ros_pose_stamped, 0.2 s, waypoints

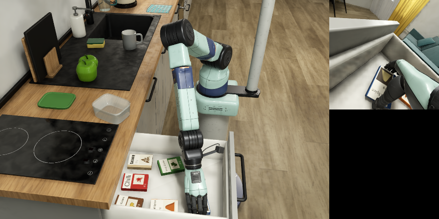R 45 620 17, -5 -1 -100, -23 97 0, 96, tips 15 -11 123, 21 101 125, 4 102 125, -13 101 122, -28 99 105. Camera 67 1335 975, 12 -79 -60, -99 -14 -1
pose: {position: {x: 0.0452, y: 0.6202, z: 0.0174}, orientation: {x: 0.118, y: -0.993, z: 0.004, w: 0.025}}
gripper: {position: 0.0960}
thumb: {thumb_x: 0.0150, thumb_y: -0.0106, thumb_z: 0.1231}
index: {index_x: 0.0211, index_y: 0.1015, index_z: 0.1250}
middle: {middle_x: 0.0039, middle_y: 0.1016, middle_z: 0.1252}
ring: {ring_x: -0.0126, ring_y: 0.1013, ring_z: 0.1218}
little: {little_x: -0.0283, little_y: 0.0988, little_z: 0.1052}

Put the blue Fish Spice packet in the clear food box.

pose: {position: {x: 0.0451, y: 0.6195, z: 0.0177}, orientation: {x: 0.122, y: -0.992, z: 0.003, w: 0.025}}
gripper: {position: 0.0826}
thumb: {thumb_x: 0.0150, thumb_y: -0.0136, thumb_z: 0.1221}
index: {index_x: 0.0211, index_y: 0.0995, index_z: 0.1249}
middle: {middle_x: 0.0039, middle_y: 0.1027, middle_z: 0.1252}
ring: {ring_x: -0.0126, ring_y: 0.1023, ring_z: 0.1218}
little: {little_x: -0.0282, little_y: 0.0975, little_z: 0.1064}
